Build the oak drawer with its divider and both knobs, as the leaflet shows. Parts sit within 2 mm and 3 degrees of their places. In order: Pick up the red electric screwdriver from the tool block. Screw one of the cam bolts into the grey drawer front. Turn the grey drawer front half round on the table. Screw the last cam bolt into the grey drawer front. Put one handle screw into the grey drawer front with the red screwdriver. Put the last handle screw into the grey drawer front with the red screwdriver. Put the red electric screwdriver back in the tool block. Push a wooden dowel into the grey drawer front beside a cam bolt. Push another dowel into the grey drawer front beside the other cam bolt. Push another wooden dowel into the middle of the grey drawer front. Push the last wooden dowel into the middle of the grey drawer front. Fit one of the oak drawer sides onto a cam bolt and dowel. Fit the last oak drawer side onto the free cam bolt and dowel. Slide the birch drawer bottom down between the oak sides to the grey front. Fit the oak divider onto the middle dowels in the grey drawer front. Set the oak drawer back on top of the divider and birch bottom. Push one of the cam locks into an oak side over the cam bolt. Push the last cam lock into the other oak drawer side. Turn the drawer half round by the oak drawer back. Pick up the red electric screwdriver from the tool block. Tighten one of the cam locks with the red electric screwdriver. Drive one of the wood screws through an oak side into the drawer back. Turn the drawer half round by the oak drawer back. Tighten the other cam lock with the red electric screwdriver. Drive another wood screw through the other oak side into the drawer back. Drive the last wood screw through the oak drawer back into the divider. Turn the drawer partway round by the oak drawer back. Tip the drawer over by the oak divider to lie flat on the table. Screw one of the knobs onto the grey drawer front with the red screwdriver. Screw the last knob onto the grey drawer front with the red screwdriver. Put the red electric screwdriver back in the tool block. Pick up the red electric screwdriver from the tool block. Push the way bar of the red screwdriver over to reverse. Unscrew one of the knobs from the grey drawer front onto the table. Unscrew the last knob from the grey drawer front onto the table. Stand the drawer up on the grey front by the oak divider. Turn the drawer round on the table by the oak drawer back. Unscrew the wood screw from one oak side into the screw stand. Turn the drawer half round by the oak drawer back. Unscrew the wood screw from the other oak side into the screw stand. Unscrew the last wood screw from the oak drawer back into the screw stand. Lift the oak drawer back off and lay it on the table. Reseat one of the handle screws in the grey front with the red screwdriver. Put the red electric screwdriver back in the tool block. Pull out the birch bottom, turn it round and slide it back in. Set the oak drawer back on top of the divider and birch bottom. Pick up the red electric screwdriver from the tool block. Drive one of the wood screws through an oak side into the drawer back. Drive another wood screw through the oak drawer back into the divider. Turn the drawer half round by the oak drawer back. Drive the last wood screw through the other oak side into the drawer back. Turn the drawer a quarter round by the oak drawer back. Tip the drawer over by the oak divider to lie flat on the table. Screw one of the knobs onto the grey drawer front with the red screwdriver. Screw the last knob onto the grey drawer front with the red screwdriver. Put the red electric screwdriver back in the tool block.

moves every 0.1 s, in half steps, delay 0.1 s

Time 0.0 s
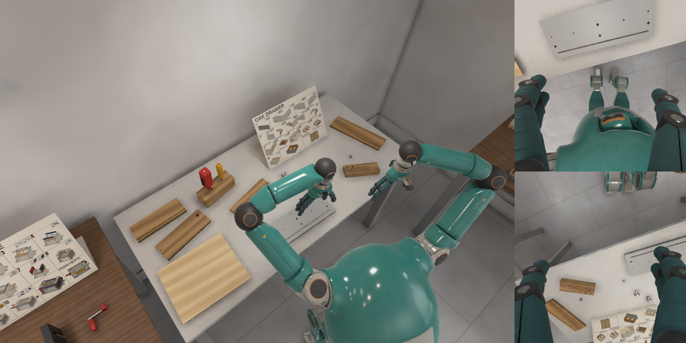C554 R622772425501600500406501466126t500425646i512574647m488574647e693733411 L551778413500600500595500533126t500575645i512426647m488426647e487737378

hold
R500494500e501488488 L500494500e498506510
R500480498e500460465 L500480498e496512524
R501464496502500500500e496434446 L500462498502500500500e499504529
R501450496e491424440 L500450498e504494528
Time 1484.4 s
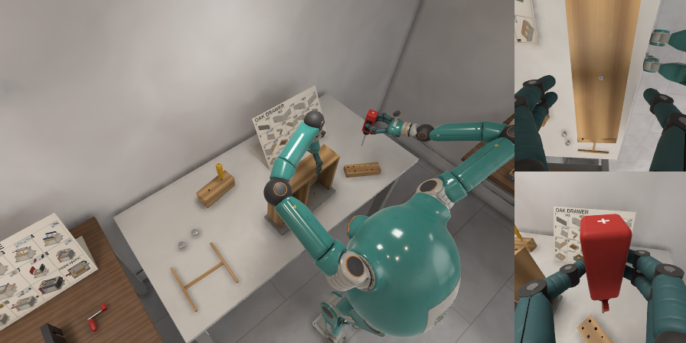C554 R622768515425530558561498580034t500478643i512529647m488529647e717715440 L546768459500600500563500422110t500564645i512437647m488437647e511728395

hold
hold
L500510502t500497501i500502501m500501500
L500522502t500488502i500509501m500508501
L500538502t500497500i500502500m500501500
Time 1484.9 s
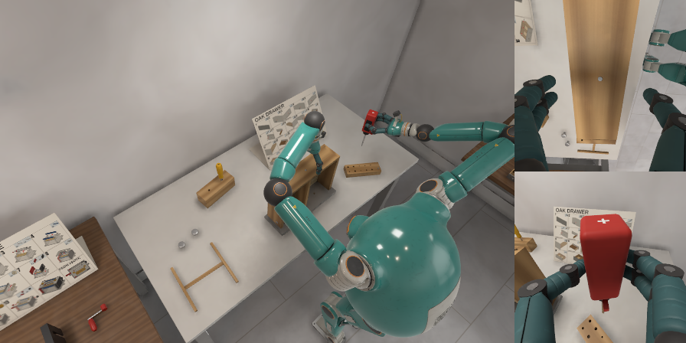C554 R622768515425530558561498580034t500478643i512529647m488529647e717715440 L546769459500600500563500422110t500564646i512437647m488437647e511728395

L498548501502498499500t500488501i500510501m500509501
L498546501t500505499i500497499m500498499
L498538500
L500526500i500494499
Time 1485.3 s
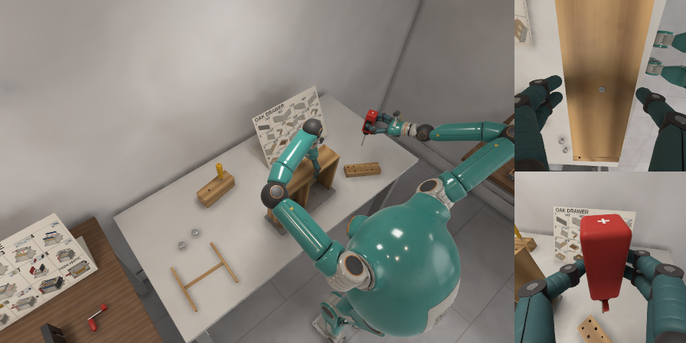C554 R622768515425530558561498580034t500478643i512529647m488529647e717715440 L545779460500600501564500423097t500557647i512444647m488442647e508733395

L500518500
Rt500540473
hold
hold
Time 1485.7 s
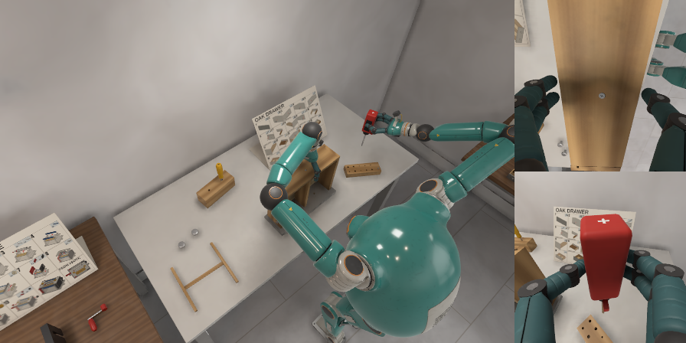C554 R622768515425530558561498580034t500478642i512529647m488529647e717715440 L545782460500600501564500423105t500562646i512439647m488439647e507735395

L500500500
hold
Lt500490500i500508500m500508500
Lt500486500i500512500m500512500
Li500512500m500512500
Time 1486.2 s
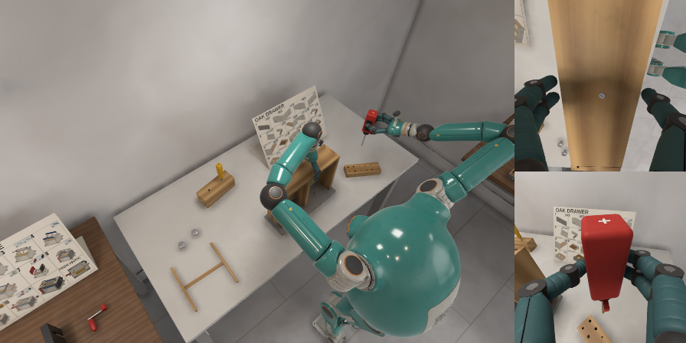C554 R622768515425530558561498580034t500478642i512530647m488530647e717715440 L545782460500600501564500423105t500562646i512439647m488439647e507735395

Lt500502500i500504500m500504500
Lt500486501i500514501m500513501
Lt500465497i500528499m500528499
Lt500449489i500540495m500540495
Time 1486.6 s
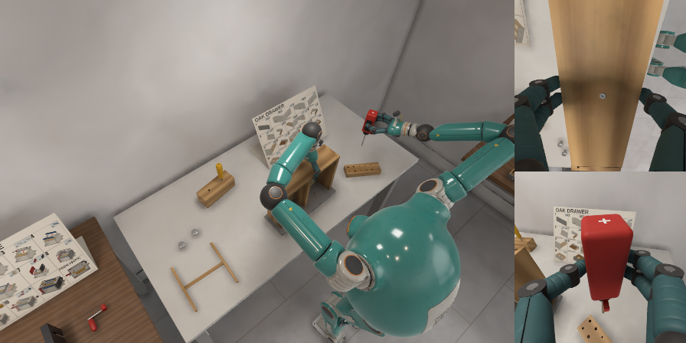C554 R622768515425530558561498580034t500478642i512530647m488530647e717715440 L545782460500600501564500423092t500556646i512447646m488447646e507735395

hold
Lt500448486i500543493m500542493
Li500543492m500543492
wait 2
L500500498500492500500
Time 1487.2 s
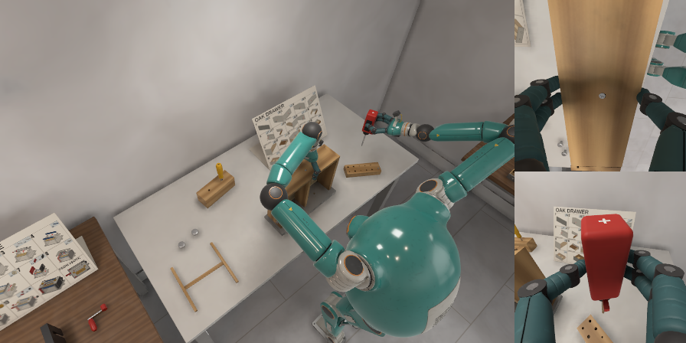C554 R622768515425530558561498580034t500478642i512530647m488530647e717715440 L545782460500600501564500423088t500553646i512448647m488448647e507735395

L499500498500482500500
L497498497500466500500
L493498494500452500500
L491500494500444500500
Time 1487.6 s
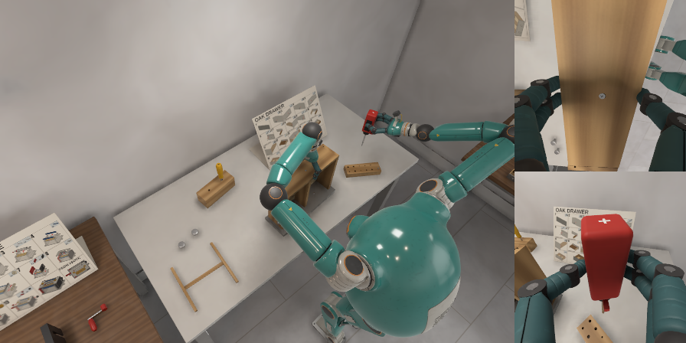C554 R622768515425530558561498580034t500478642i512530647m488530647e717715440 L545782460500600501572500430088t500553645i512448647m488448647e507735395

L493500494500440500500
L495498495498438500500
L495498495500438500500e499486494
L495498495500436500500
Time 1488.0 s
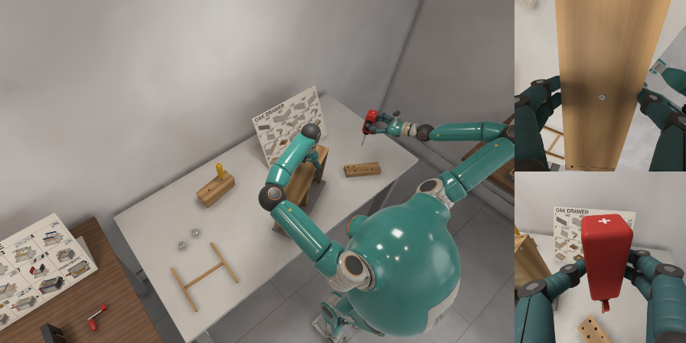C554 R622768515425530558561498580034t500478642i512530647m488530647e717715440 L544782458500600501592500461088t500553645i512449647m488448647e506734394

L495498495500438500500
L495498495500438500500
L495498495500438500500
L497498495500438500500
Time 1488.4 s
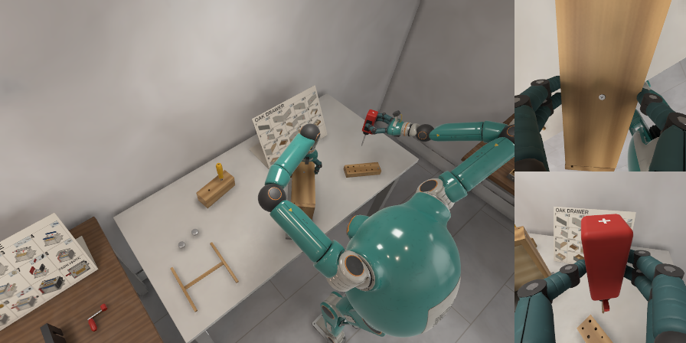C554 R622768515425530558561498580034t500478642i512530647m488530647e717715440 L543782457500600501600500501088t500553645i512449647m488448647e506732392

L499498494500438500500
L499500494500438500500
L497500493500436500500
L497498495500436500500e501484494
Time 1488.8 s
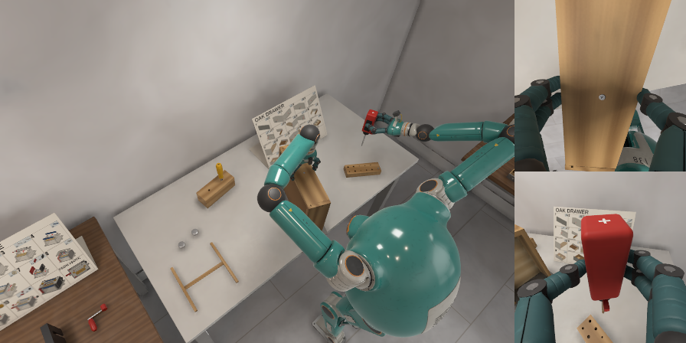C554 R622768515425530558561498580034t500478642i512530647m488530647e717715440 L543782456499600501593500535088t500553645i512449647m488448647e505731391

L499498496500436500500
L499498496500436500500
L499498496500436500500
L499498496500438500500
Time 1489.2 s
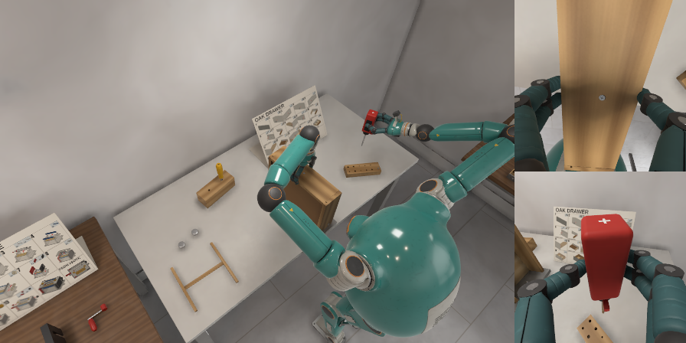C554 R622769515425530558561498580034t500478642i512530647m488530647e717715440 L542782455499600500567500574088t500553645i512449646m488447647e505728390

L501500496500438500500
L500498498500438500500
L500498498500438500500
L500498500500438500500
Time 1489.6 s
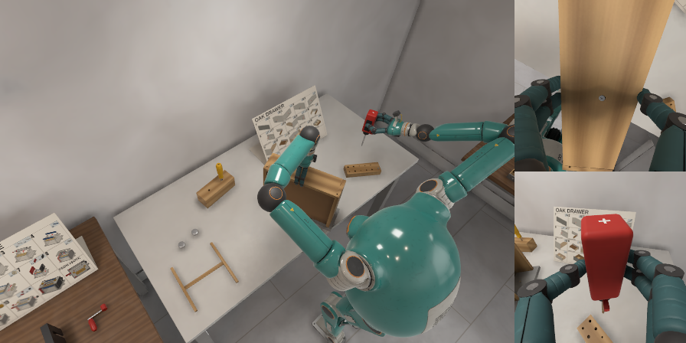C554 R622768515425530558561498580034t500478642i512530647m488530647e717715440 L542782455499600500533500594088t500553645i512449646m488447646e505727389

L500498498500436500500
L500498498500436500500e507482497
L500498498500436500500
L500498500500438500500i500541493
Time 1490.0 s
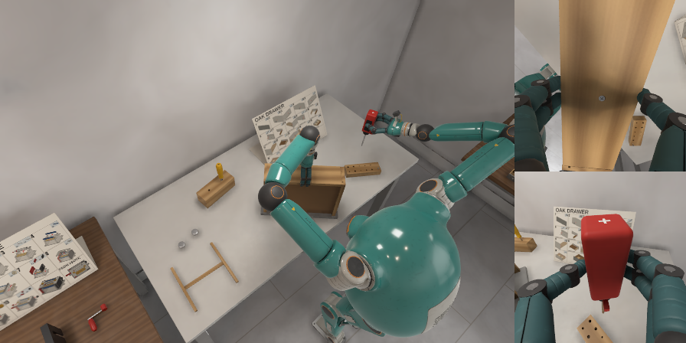C554 R622768515425530558561498580034t500478642i512530647m488530647e717715440 L542782454499600500493500600088t500553645i512449646m488447646e506724389

L500498502500438500500
L500498502500438500500
L500498500500442500500
L500498500500454500500
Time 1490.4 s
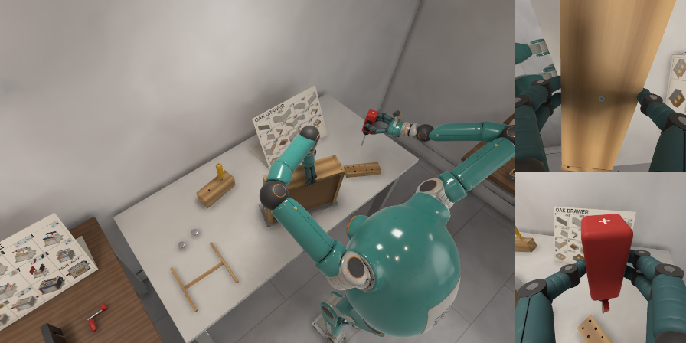C554 R622768515425530558561498580034t500478642i512530647m488530647e717715440 L542782455499600499459500591088t500553645i512449646m488447646e507722389

L500498500500468500500
hold
L500498500500494500500
hold
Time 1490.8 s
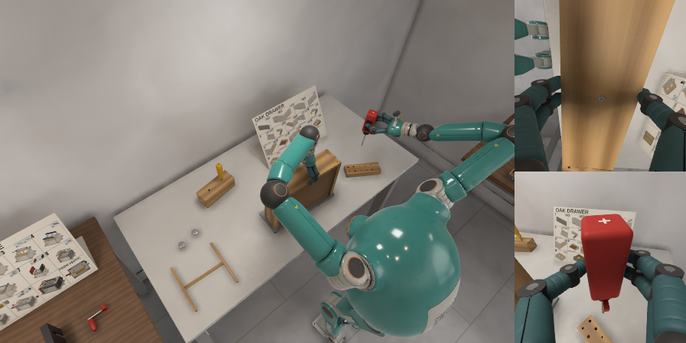C554 R622768515425530558561498580034t500478642i512530647m488530647e717715440 L542782455500600499437501577088t500553645i512449646m488447646e508721389

hold
hold
hold
L500498498
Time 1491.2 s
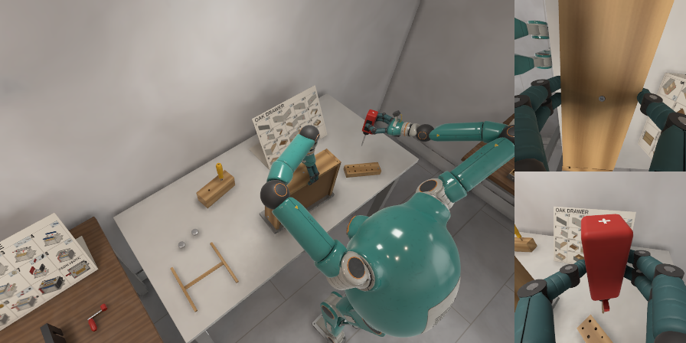C554 R622768515425530558561498580034t500478642i512530647m488530647e717715440 L542782455500600499437501577088t500553645i512449646m488447646e508721389

L500496498
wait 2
Lt500472498i500521499m500523499
Lt500499500i500500501m500500501
Lt500501500i500499500m500499500
Lt500502500i500497500m500497500
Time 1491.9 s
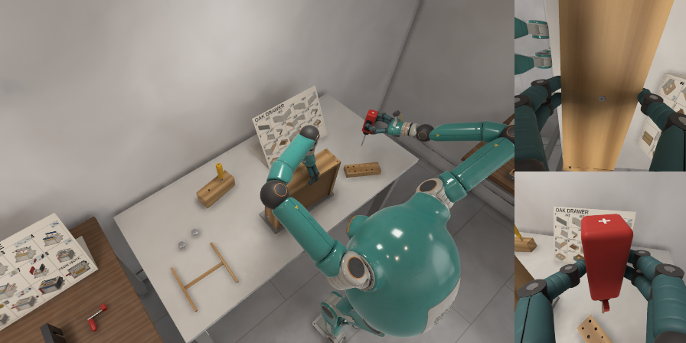C554 R622768515425530558561498580034t500478642i512530647m488530647e717715440 L542782455500600499436500577090t500555645i512448647m488447647e508721389

Lt500503500i500497500m500497500
Lt500507500i500493500m500493500
Lt500511500i500491500m500491500
Lt500507500m500495500
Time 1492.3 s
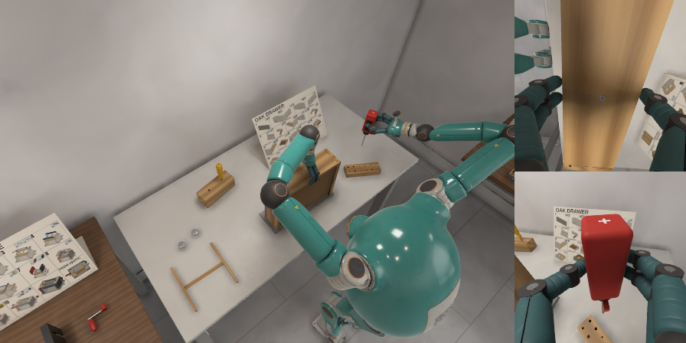C554 R622768515425530558561498580034t500478642i512530647m488530647e717715440 L542781455500600499436501577099t500559645i512444647m488442647e508721389

Lt500502500
Lt500498500
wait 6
L500502500
hold
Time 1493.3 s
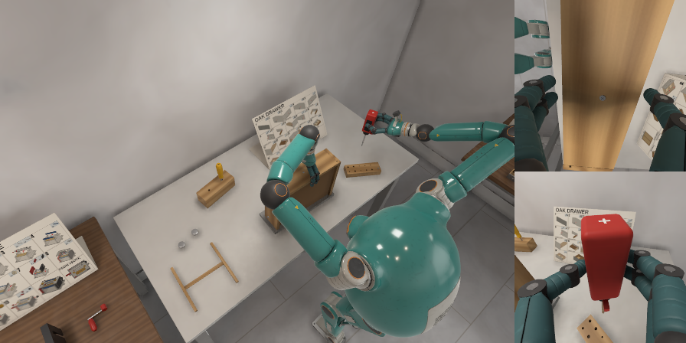C554 R622768515425530558561498580034t500478642i512530647m488530647e717715440 L542782455500600499436501577110t500564645i512437647m488437647e508721389

hold
hold
L500488500
L499474498
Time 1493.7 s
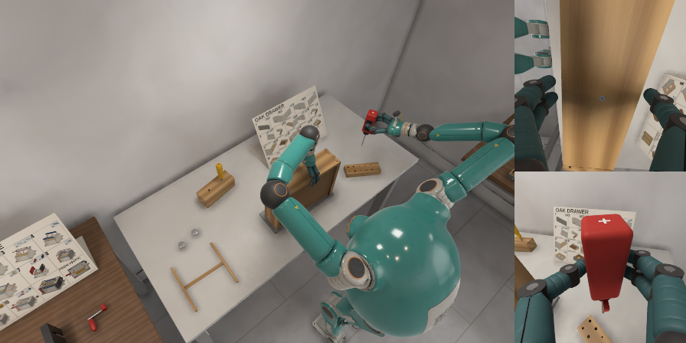C554 R622768515425530558561498580034t500478642i512530647m488530648e717715440 L542782455500600499436501577110t500564645i512437647m488437647e508721389

L494456492502500500500
L482448481504500499500
L461456458508500500500
L441474435513500499500
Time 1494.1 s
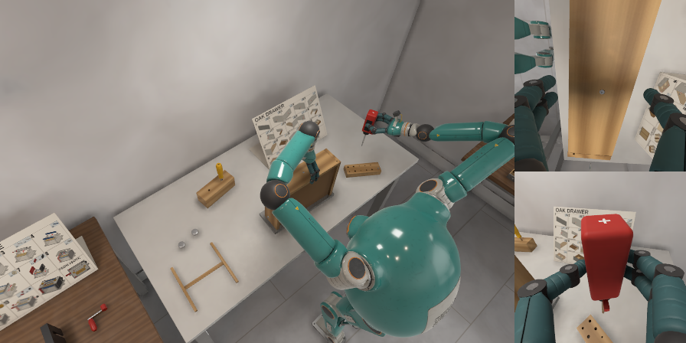C554 R622768515425530558561498580034t500478642i512530647m488530648e717715440 L541774453500600501436499577110t500564645i512437647m488437647e507718385

L428488420515500499500e440494389
L422494414515500499500
L422494412515500499500
L424498412515500499500
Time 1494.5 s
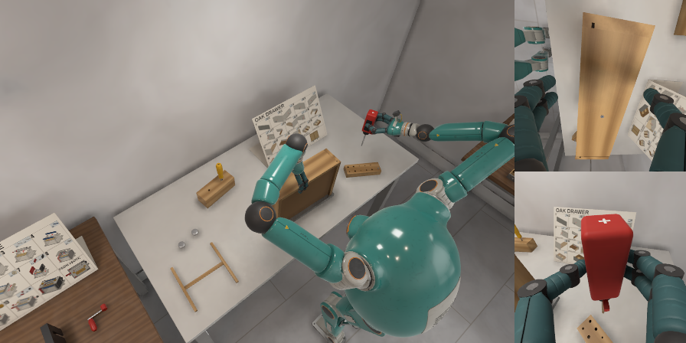C554 R622768515424530558560498580034t500478642i512530647m488530648e717715440 L526770437500599511436491576110t500564645i512437647m488437647e495717362

L420496411515500499500
L420496411515500499500
L420496411515500499500
L419496409515500499500
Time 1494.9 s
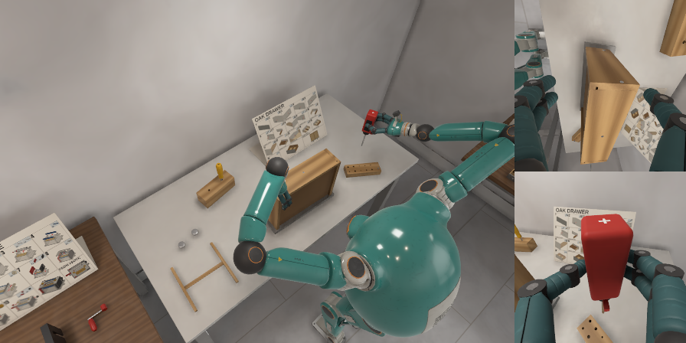C554 R622768515425530558560498580034t500478642i512530647m488530648e717715440 L509769419501597523436483575110t500564645i512437647m488437647e488722334

L424496414515500499500
L432496422515500499500
L450498443511500498500
L469498466506500499500
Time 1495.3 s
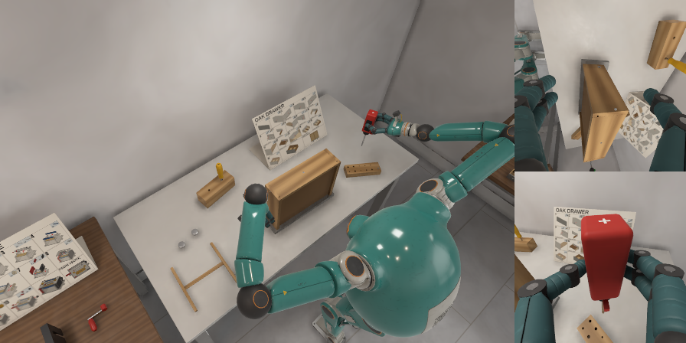C554 R622768515425530558560498580034t500478642i512530648m488530648e717715440 L493768401502594534436475573110t500564645i512437647m488437647e492729308

L485498484
hold
hold
hold
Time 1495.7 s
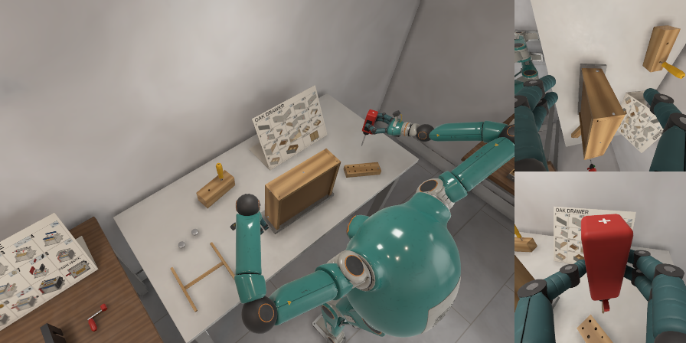C554 R622768515425530558560498580034t500478642i512530648m488530648e717715440 L488768396502593537436473572110t500564645i512437647m488437647e495730302

B499498495
B495494482
B491487464
B487481448
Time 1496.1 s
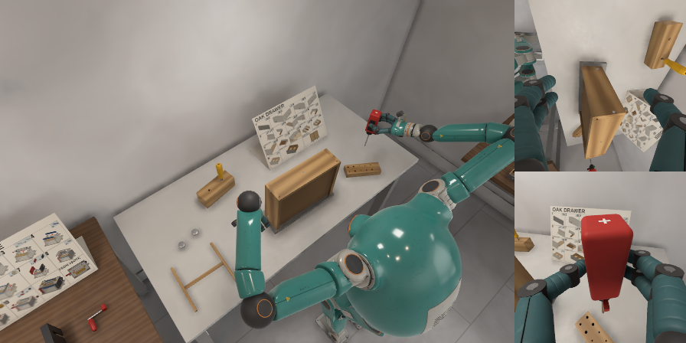C554 R629768515427531561563498577034t500478642i512530648m488530648e720715438 L491768401503593536438473574110t500564645i512437647m488437647e495730305

B484478440
B484479440
B486482447
B489486459
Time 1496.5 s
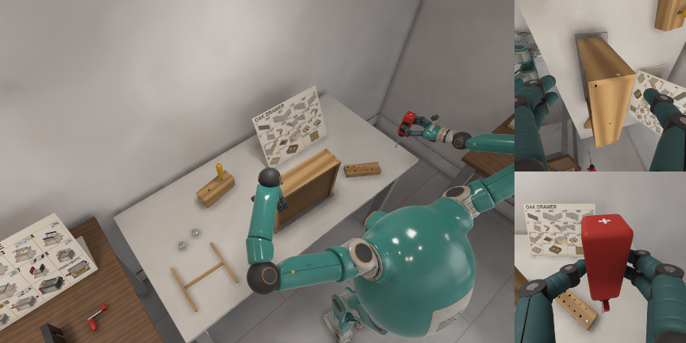C554 R667769510438530573576498565034t500478642i512530648m488530648e742715420 L512768422509593535452473584110t500564645i512437647m488437647e497730326

B495492479
hold
hold
hold
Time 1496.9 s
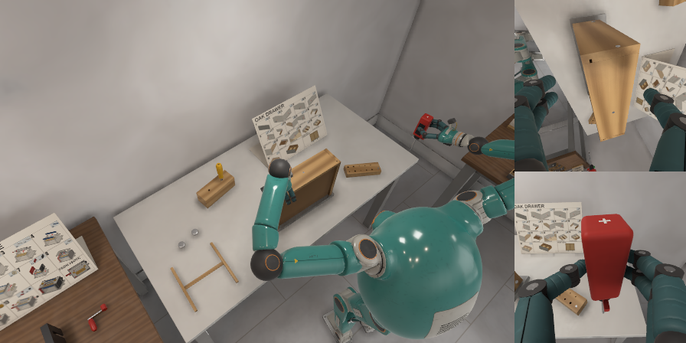C554 R679768507442530576579498561034t500478642i512530648m488530648e751715410 L519767428511593535457473586110t500564645i512437647m488437647e500730336

hold
Rt500540473i500461484m500462486
hold
hold
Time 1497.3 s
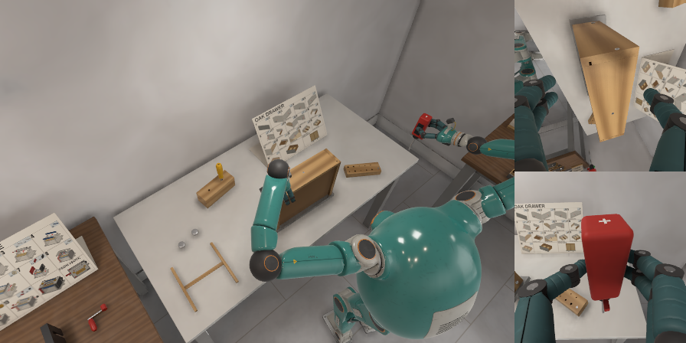C554 R678768507442530576579498561034t500479642i512530648m488530648e750715410 L518768428511593535457473586110t500564645i512437647m488437647e499730335

hold
hold
R500500500
R491504504500496498500
R479510510499490498500
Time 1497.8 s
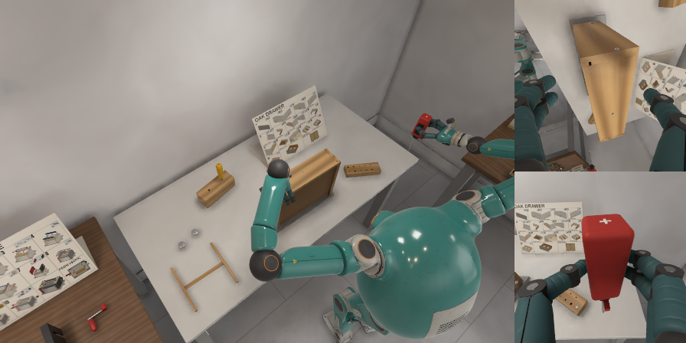C554 R678769507442530576579498561034t500479642i512530648m488530648e750715411 L518768428511593535457473586110t500564645i512437647m488437647e499730335

R459524519496482493500
R442534528496474491500
R445534524496476493500
R457524519497480495500
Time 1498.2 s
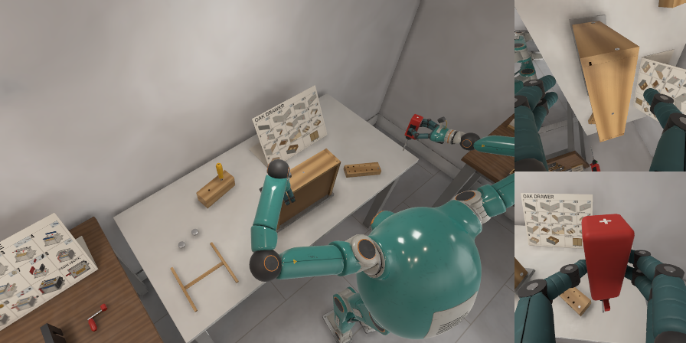C554 R670774511435535567571496571034t500479642i512530648m488530648e752722421 L518768428511593535457473586110t500564645i512437647m488437647e499730335

R464520514499484496500
R464518512499484496500
R463524510497482495500
R459524507499478498500
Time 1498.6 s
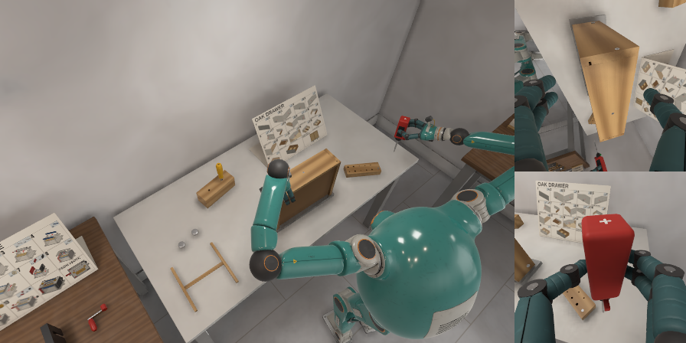C554 R661779515428539558561495579034t500479642i512530648m488530648e752732431 L518768428511593535457473586110t500564645i512437647m488437647e499730335

R458524505498476500500e479522544
R456524504500478500500e479520544
R461520501502480500500e481518537
R475522492500486502500
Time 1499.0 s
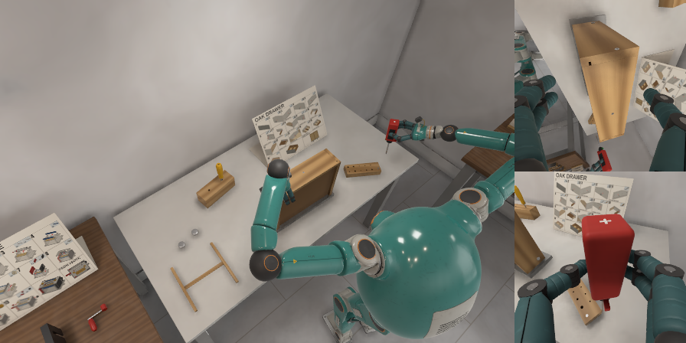C554 R653784516421540546549496587034t500479642i512530648m488530648e749737441 L518768428511593535457473586110t500564645i512437647m488437647e499730335

R480514487501490504500
R483512486501490504500
R485514486501490504500
R487514485501492506500
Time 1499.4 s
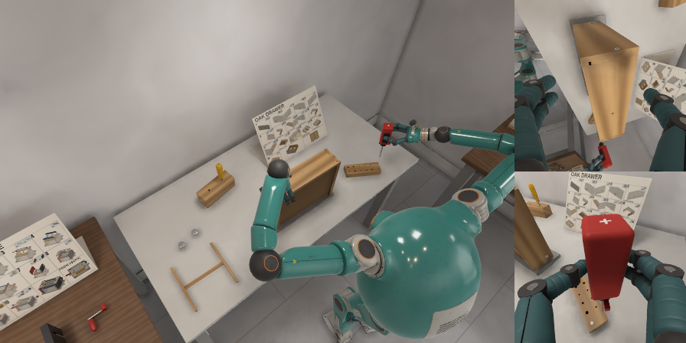C554 R646788514415538537538496592034t500479642i512530648m488530648e747741445 L518768428511593535457473586110t500564645i512437647m488437647e499730335

R496514483501496506500
R507512481503500507500
R511510478503502507500
R514510477503502507500
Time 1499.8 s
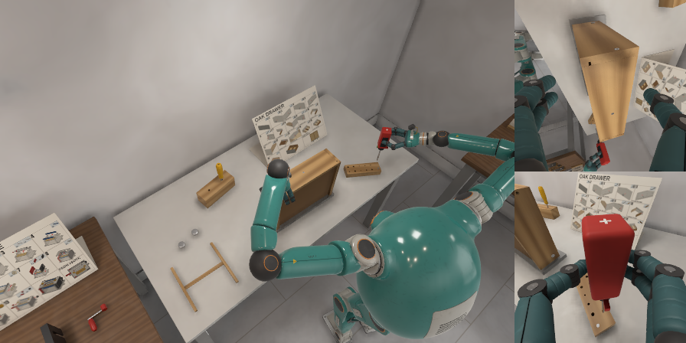C554 R645791511413535534535497594034t500479642i512530648m488530648e750750443 L518768428511593535457473586110t500564645i512437647m488437647e499730335

R513508478503502505500
R516508483501504504500
R517506488501504504500
hold
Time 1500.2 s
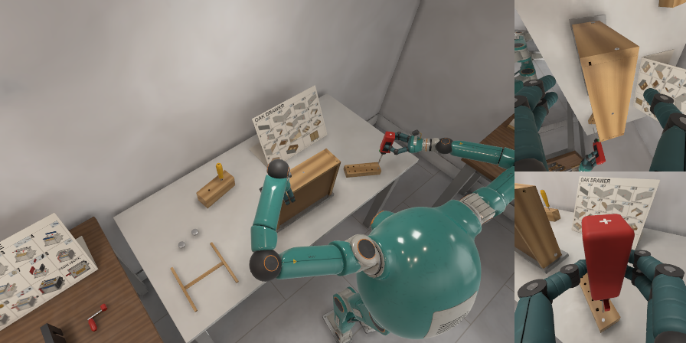C554 R648794505412531536537497593034t500479642i512530648m488530648e754756438 L518768428511593535457473586110t500564645i512437647m488437647e499730335

R502498499
hold
hold
hold
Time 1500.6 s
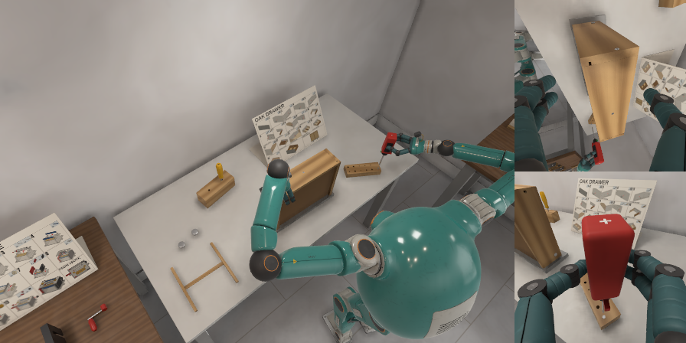C554 R649795505412530537538498593034t500479642i512530648m488530648e755758436 L518768428511593535457473586110t500564645i512437647m488437647e499730335

hold
R500496500
hold
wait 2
R502508499
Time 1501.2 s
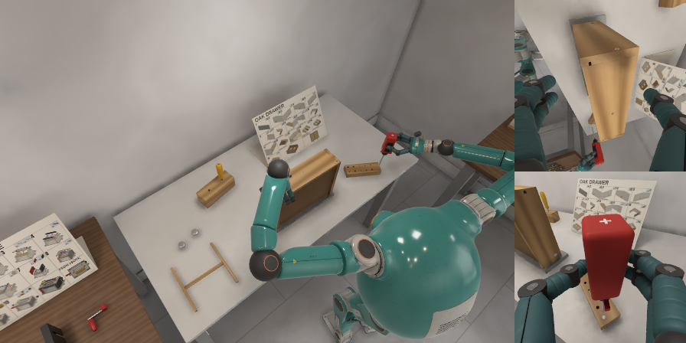C554 R649794505412530537538497593034t500479642i512530648m488530648e755757436 L518768428511593535457473586110t500564645i512437647m488437647e499730335

R504518499
R504522499
R504520499
R502512499
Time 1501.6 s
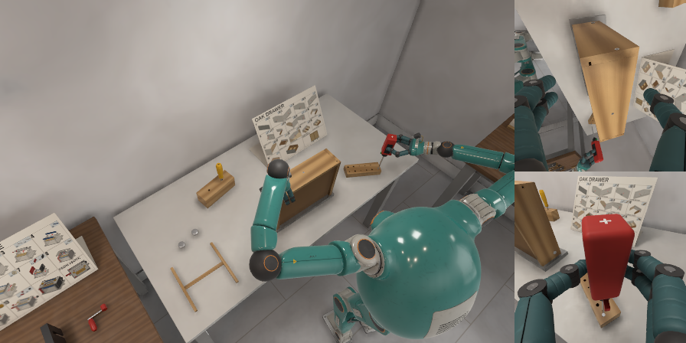C554 R650798505412530537538498593034t500479642i512530648m488530648e756760436 L518768428511593535457473586110t500564645i512437647m488437647e499730335

hold
hold
R500500502e500504500
R500502502e498510501
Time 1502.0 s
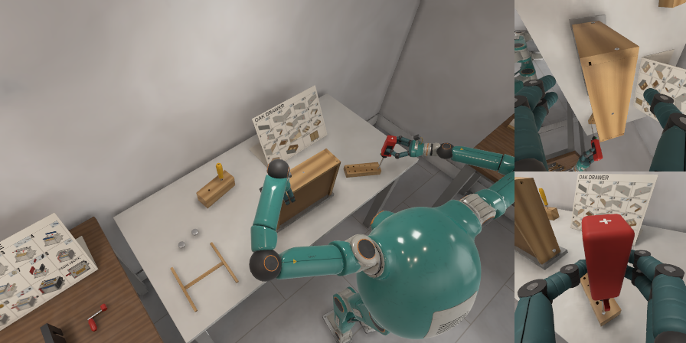C554 R650799504412530537538498593034t500479642i512530648m488530648e756762435 L518768428511593535457473586110t500564645i512437647m488437647e499730335

Re500504500
hold
Rt500539474i500460483m500460485
hold
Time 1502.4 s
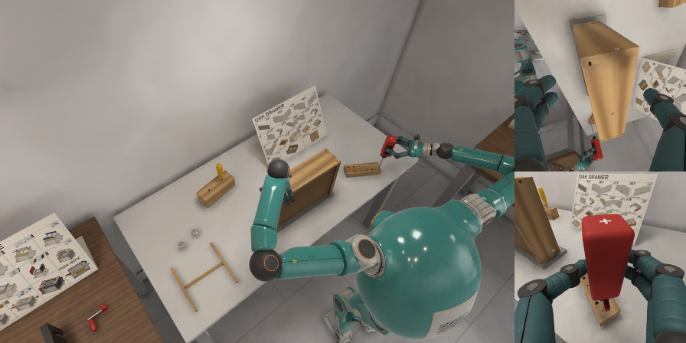C554 R650800505412530537538498593034t500479642i512530648m488530648e756763435 L518768428511593535457473586110t500564645i512437647m488437647e499730335

hold
R500504500
R500506500
R500508500
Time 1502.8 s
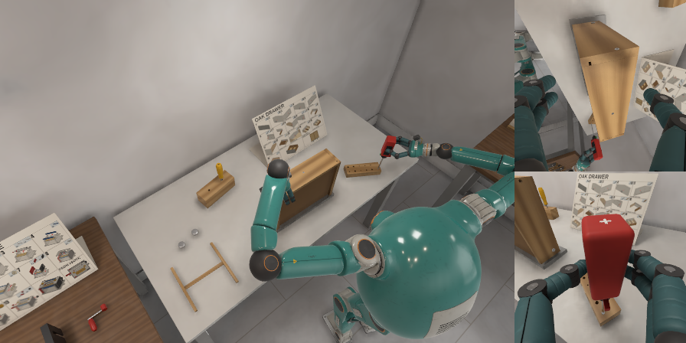C554 R650800505412530537538497593034t500479642i512530648m488530648e756763436 L518768428511593535457473586110t500564645i512437647m488437647e499730335

R500510500
R500512498
hold
hold
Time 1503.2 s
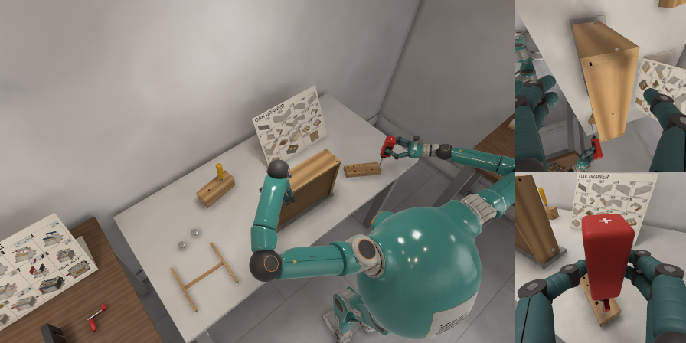C554 R650801505412529537538497593034t500479642i512530648m488530648e756764436 L518768428511593535457473586110t500564645i512437647m488437647e499730335

hold
R502502500
R502492500
R500474500
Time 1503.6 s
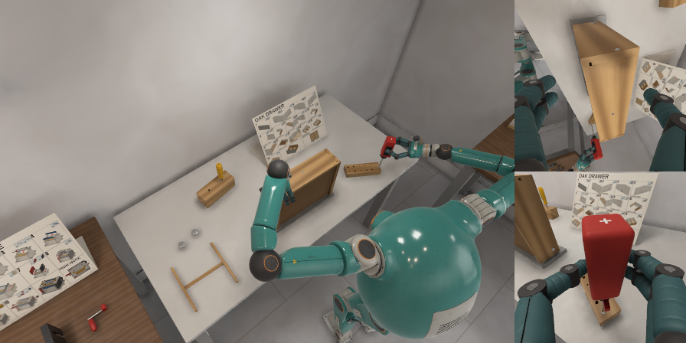C554 R650801505412530537538497593034t500479642i512530648m488530648e756764436 L518768428511593535457473586110t500564645i512437647m488437647e499730335

R499456498e500474498
R499448498e503470495
R500450498e501472496
R500460500e501480496
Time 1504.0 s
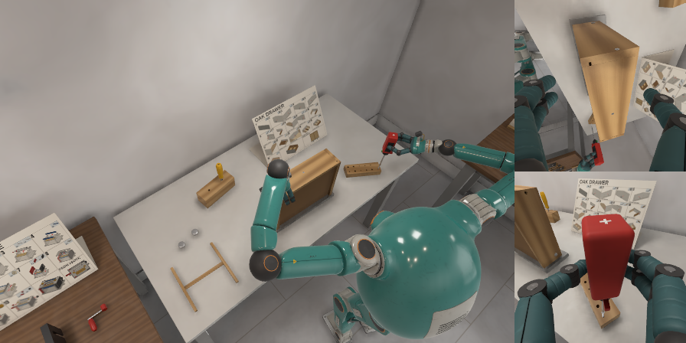C554 R650792504412530537538497593034t500479642i512530648m488530648e756759435 L518768428511593535457473586110t500564645i512437647m488437647e499730335

R500476500e503492497
hold
R498496500
hold
